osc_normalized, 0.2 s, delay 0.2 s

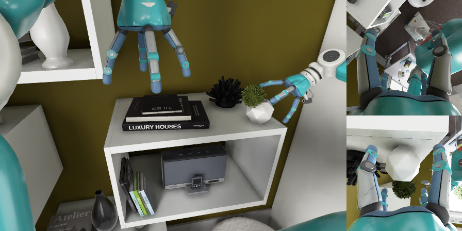R 495 -326 422, 18 76 -63, -67 56 48, 126, tips 0 -73 123, 75 0 122, 0 72 123, -73 0 123. L 334 118 600, 0 0 -100, 0 -100 0, 126, tips 0 73 123, 73 0 123, 0 -73 123, -73 0 123. Camera -15 166 689, 87 -23 -44, -27 -96 -2

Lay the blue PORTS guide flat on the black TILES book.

[-0.244, 0.058, -0.009, 0.100, -0.016, 0.119, -1.00, 0.000, 0.000, 0.000, 0.000, 0.000, 0.000, 0.000, 0.000, 0.000, 0.000, 0.000, 0.000, 0.000, 0.000, 0.000, 0.000, 0.000, 0.000, -1.00, 0.000, 0.000, 0.000, 0.000, 0.000, 0.000, 0.000, 0.000, 0.000, 0.000, 0.000, 0.000]
